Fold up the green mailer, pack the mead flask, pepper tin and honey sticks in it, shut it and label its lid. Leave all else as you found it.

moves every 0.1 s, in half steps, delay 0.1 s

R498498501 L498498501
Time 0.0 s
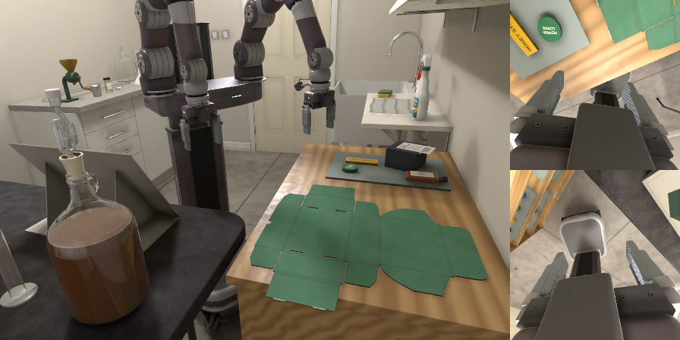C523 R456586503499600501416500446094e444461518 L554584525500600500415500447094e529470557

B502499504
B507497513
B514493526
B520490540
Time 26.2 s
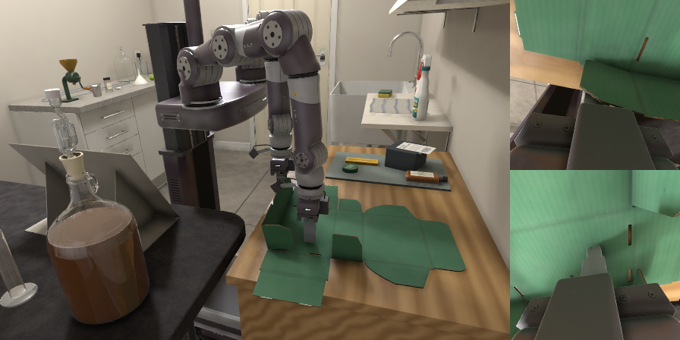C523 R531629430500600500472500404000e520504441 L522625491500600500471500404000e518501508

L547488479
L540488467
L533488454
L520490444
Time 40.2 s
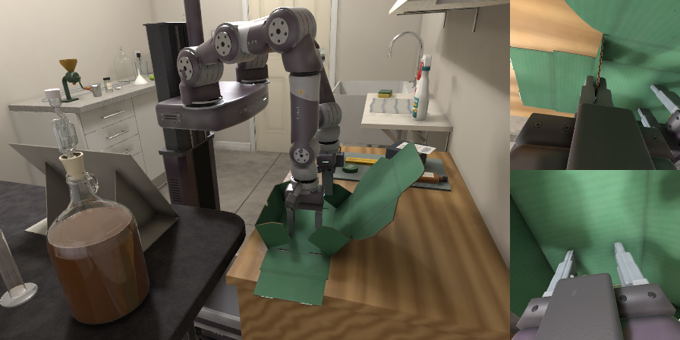C523 R529629439500600500596500473060e522502445 L551615468505600498472499404007e530505511

L491500504495500481500
L486506505492500473500
L484508505491500472500
R502508499 L482512506491500472500
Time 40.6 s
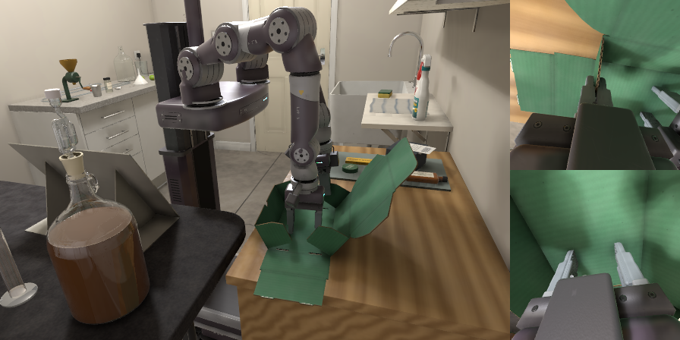C523 R529629439499600500596501473060e522502445 L550616469520598494472500404006e523503510

R496488495 L486514505493500475500
R491464492499502498500 L488514504495500481500
R480436487
R468418484500500500500 L498508504499500498500
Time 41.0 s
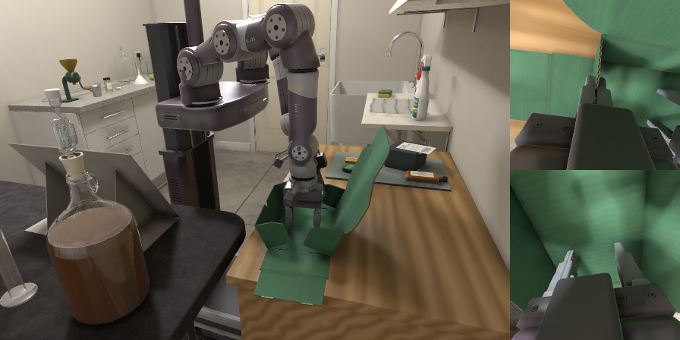C523 R527624438500600500596500473060e519495444 L547618469536593490472500404006e517505509

R454416480
R447424473
R439448456
R438474442
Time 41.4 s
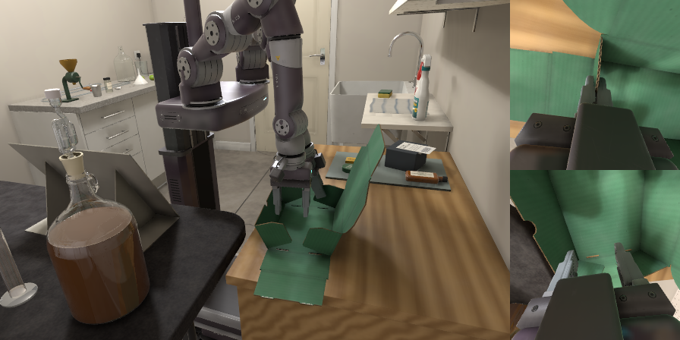C523 R517607432500600499596500473060e506481442 L547618469536593489472500404006e517505509

R453506445
R474528459
R501524474
R523510487
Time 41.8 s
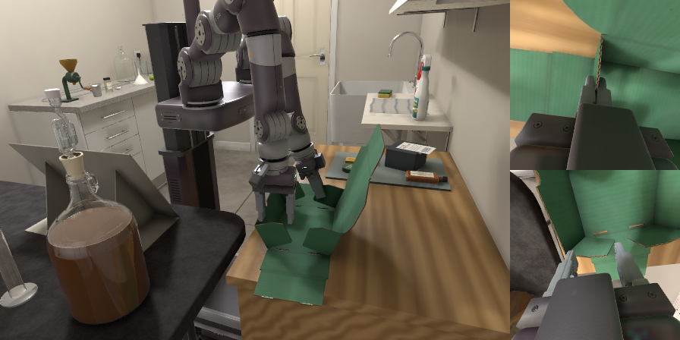C523 R509609421500600501596500473060e501484435 L547618469536593489472500404006e517505510

R534502492
R537502492
R534502492
R532504493
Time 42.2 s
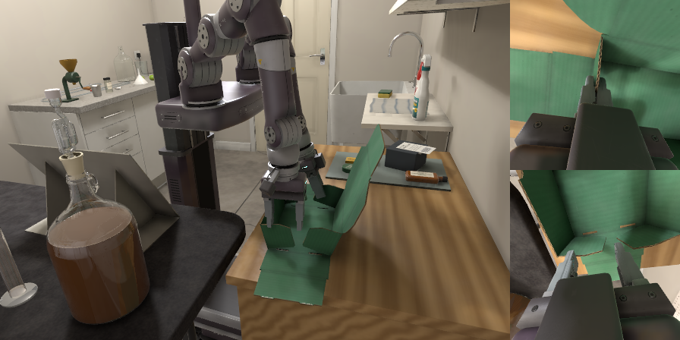C523 R516610419500600500596500473060e505487436 L547618469536593489472500404006e517505510

R526506495
R522508496
R516516498
R509518498
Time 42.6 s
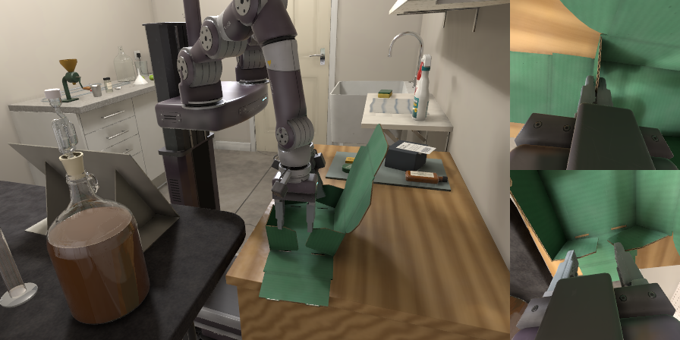C523 R522611417500600500596500472059e507488437 L547618470536593489472500404006e517505509

R502518503 L501506502
R501518502
hold
hold
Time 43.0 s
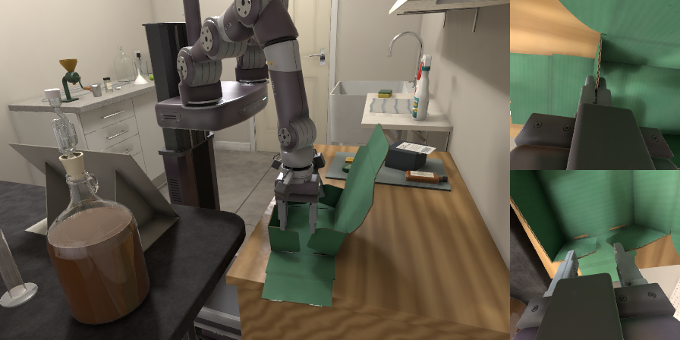C523 R522611417500600500596500472059e507489437 L547618470536593489472500404006e517505509

L503510500500500500514
hold
hold
hold
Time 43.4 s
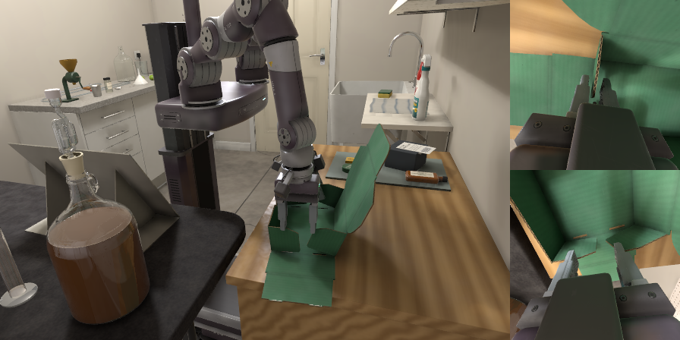C523 R522611417501600499596499472059e507488437 L547619470536592489472500404020e517506509

L503500500500500503500
L504502499502500509500
L507502500505498516500
L510504500507494522500
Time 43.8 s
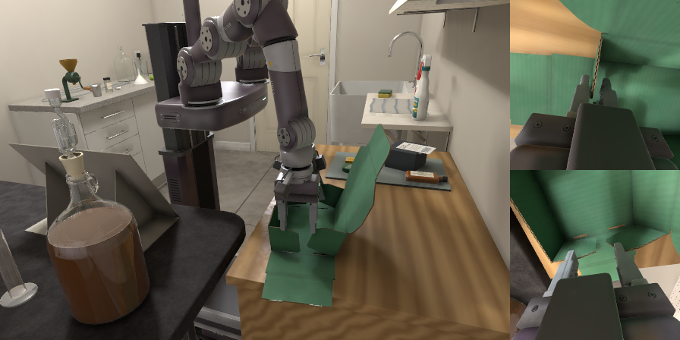C523 R522611417501600499596499472059e507488437 L547619470531595491473500404020e520506509

L512504499508494527500
L511504501508494530500
L510504500506494528500
L509504498505496524500
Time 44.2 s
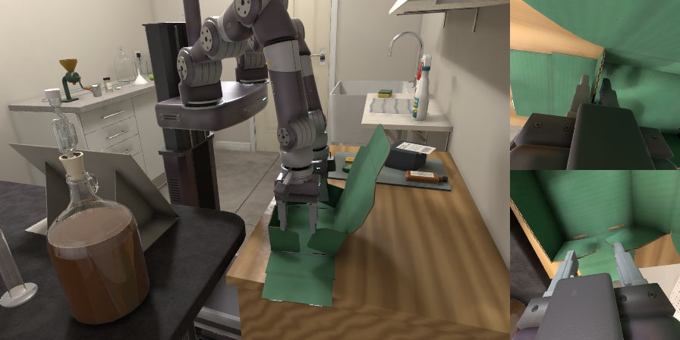C523 R522611417501600499596499472059e507488437 L550620470512599497478500403020e528508509

L504504499505498519500
L503502500501498512500
hold
hold
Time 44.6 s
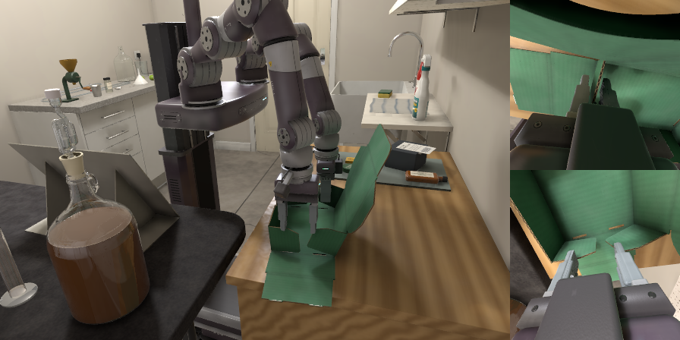C523 R522611417501600499596499472059e507488437 L550621469502600499479500402020e531510510

hold
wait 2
L504502499
hold
hold
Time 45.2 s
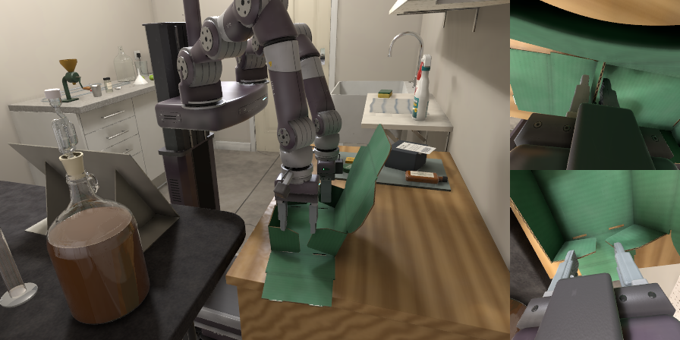C523 R522611417501600499596499472059e507488437 L551621469503600499479500402020e531510510

hold
L500500500500500500492
hold
L502500499500500500494
L503500500500500500495
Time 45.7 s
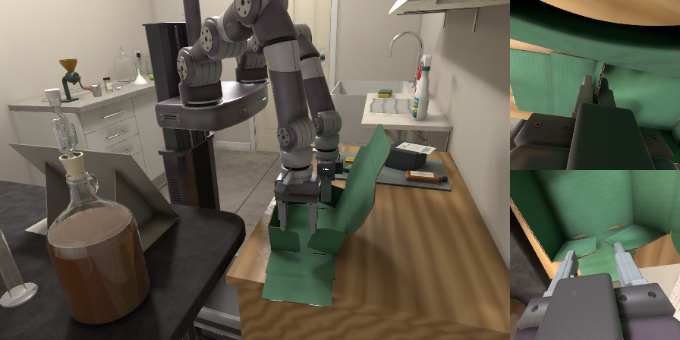C523 R522611417501600499596499472059e507488437 L550621469503600499479500402007e531510510

L503500500500500500497
hold
R499512506502498499500 L501502502499500498497
R500502507500498490500 L501504502499500496500
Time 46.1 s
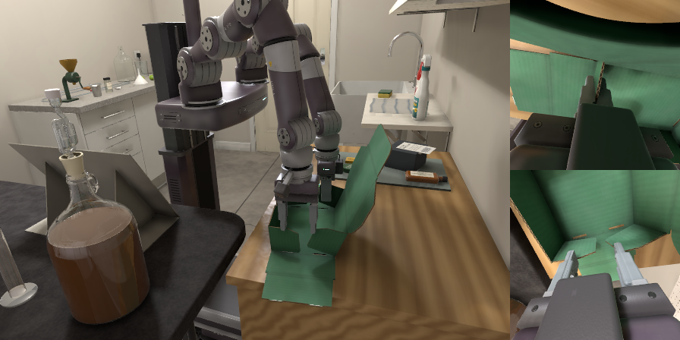C523 R522611417502600499596498472058e507488437 L550621469503600499479499402006e531510510

R502494503498500484500 L500508503499500488500
R502492499495500484500 L494514505497500480500
R499496498496500485500 L490518507496500475500
R497500502 L490520507496500475500
